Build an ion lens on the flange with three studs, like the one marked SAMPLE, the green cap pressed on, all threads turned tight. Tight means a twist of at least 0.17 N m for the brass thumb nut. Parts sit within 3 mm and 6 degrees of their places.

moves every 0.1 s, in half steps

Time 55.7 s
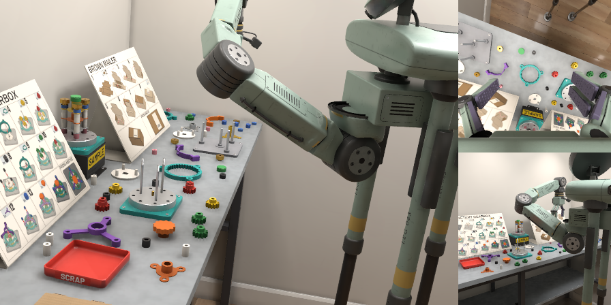C518 R507587646500600500516500401120e504559563

R500500500500500500460
R502506500500506500460
R506516501500514500460
R513530501500524500460
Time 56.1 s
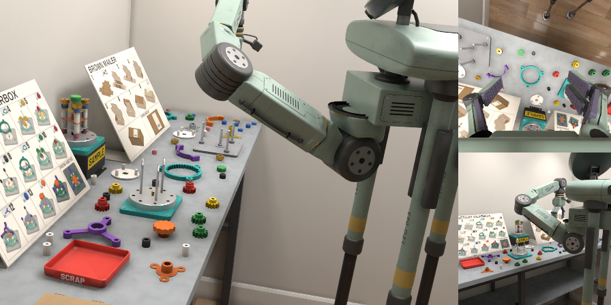C518 R507589647500600500509500400107e503560563

R521542501500530500460
R520548499500532500460
R512546499500530500460
R506538499500526500460
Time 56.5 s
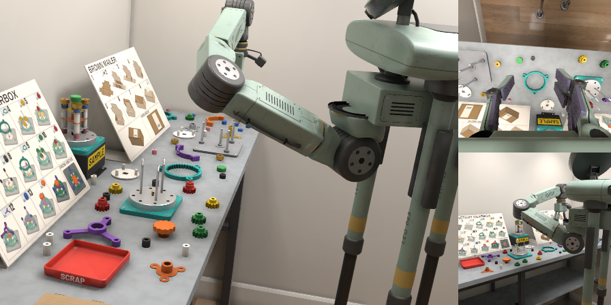C518 R511599647500600500486500401071e499567562

R502528500500518500460
R500514500500510500462
R500506500
hold
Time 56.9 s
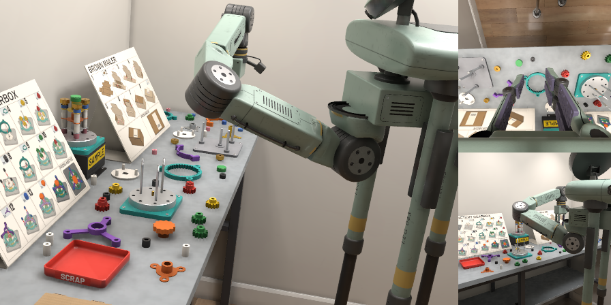C518 R511602646500600500480500402039e498570562

hold
R500502500
R500518502
R501540504
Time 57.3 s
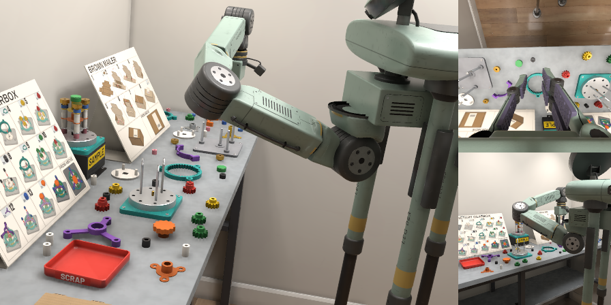C518 R511603647500600500480500402028e498571562

R501566506
R504588509
R504600507500498500500
R503602505
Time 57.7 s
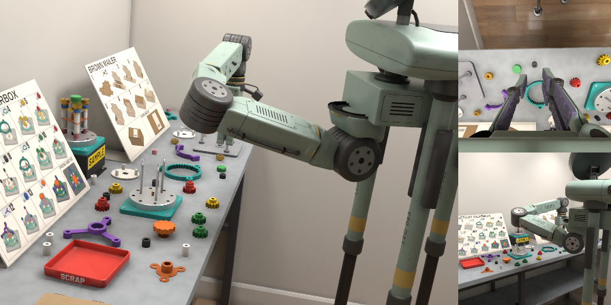C518 R512624648500600500481500402028e495579562

R502596501
R502582500
R500560500500498500500
R500536500
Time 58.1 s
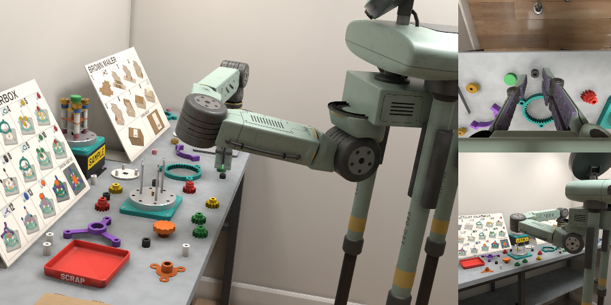C518 R512639648500600500481500402028e494587561

R500518500
hold
hold
hold
R500510500
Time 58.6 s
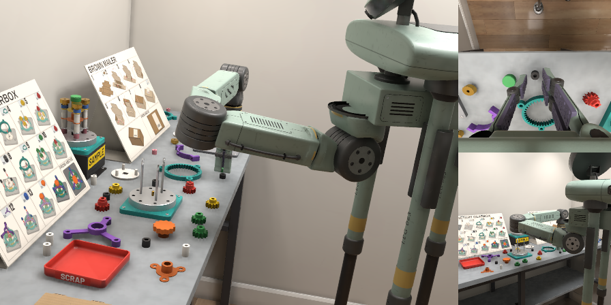C518 R512641648500600500482500402028e493588561

R498522499
R498524499
R500518500500500500483
R500510500
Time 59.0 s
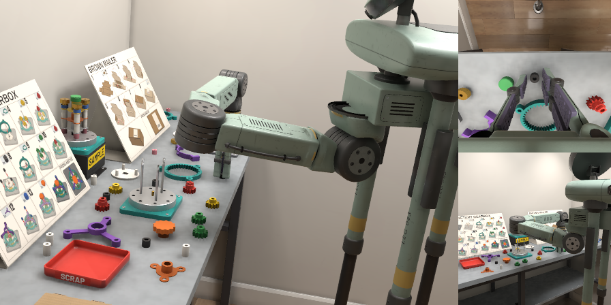C518 R512645648500600500482500402028e493591560

R500506500
hold
hold
hold
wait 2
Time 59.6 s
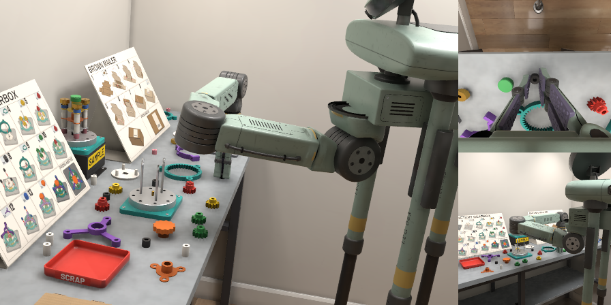C518 R512646648500600500482500402016e493591560

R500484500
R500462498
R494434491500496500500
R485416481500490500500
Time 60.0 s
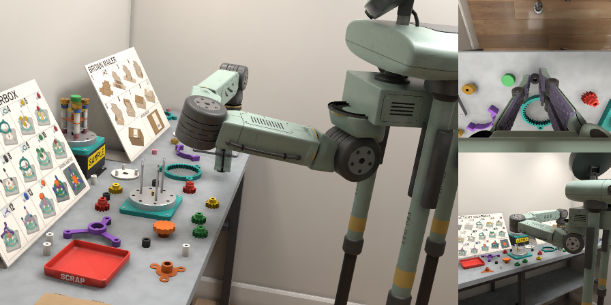C518 R512641648500600500482500402016e494587560

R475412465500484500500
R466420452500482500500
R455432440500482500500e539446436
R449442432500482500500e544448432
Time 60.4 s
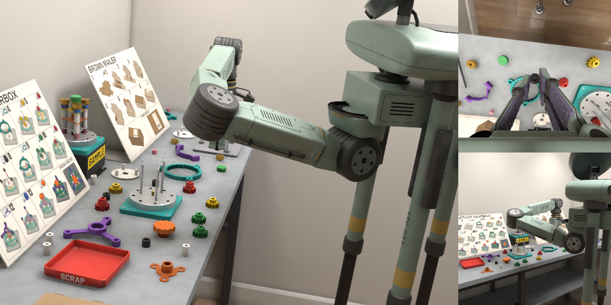C518 R506622640500600500493500400016e499578549

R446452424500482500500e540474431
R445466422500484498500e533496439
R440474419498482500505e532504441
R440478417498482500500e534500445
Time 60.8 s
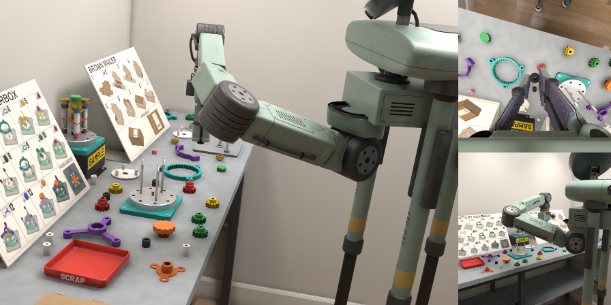C518 R492612621500600501508501400016e507575535

R439482415498482500500e549476444
R442490417498482500500e548476450
R440494417498482500500e537496457
R440502419500484500500e528510463
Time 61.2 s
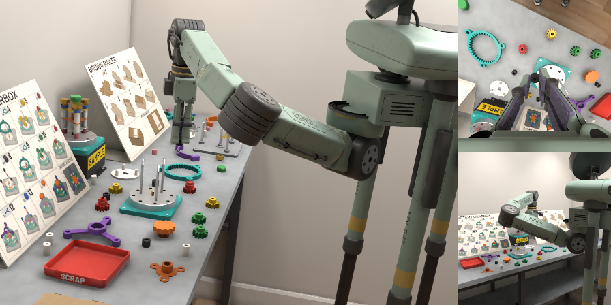C518 R479610603501600500521500402016e516572524

R446510424500482502500e523514468
R454516435499482502500
R470522458498488500500
R485522479498492500500
